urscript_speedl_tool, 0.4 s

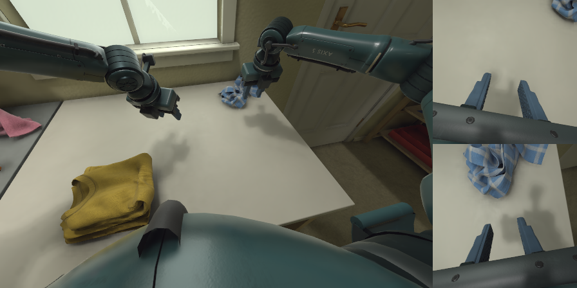R 125 320 518, -8 94 33, 97 -1 24, 40. L -141 316 399, 13 87 48, 97 0 -25, 45. Base. Head -14 49. Camera 1228, 0 75 66, 100 0 0

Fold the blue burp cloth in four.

speedl(in_tool([0.000, 0.000, 0.000, 0.00, 0.00, 0.00]), a=5) # right
rq_move(162) # right
speedl(in_tool([0.000, 0.000, 0.000, 0.00, 0.00, 0.00]), a=5) # left
rq_move(151) # left
set_base([0.000, -0.138, 0.000])
set_head([0.00, 0.00])
